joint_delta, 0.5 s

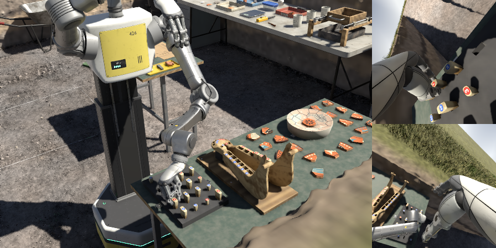R joints 117 38 -62 89 -96 101 -105, 529 55 604, 0 0 -100, 100 0 0, 104, tips 9 -10 133, 25 112 135, 7 113 135, -11 113 131. L joints 45 13 -55 76 40 -47 -33, 699 -78 35, 42 4 -91, -10 100 0, 5, tips 16 -35 134, 17 -65 135, 7 -48 78, -11 -44 70. Torso joints 812. Base. Camera 1727 -537 1055, -76 39 -52, 48 88 -5

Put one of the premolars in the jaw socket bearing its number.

L517526517570507442530495t501483495i502516494m500500494r500500494 B500500500
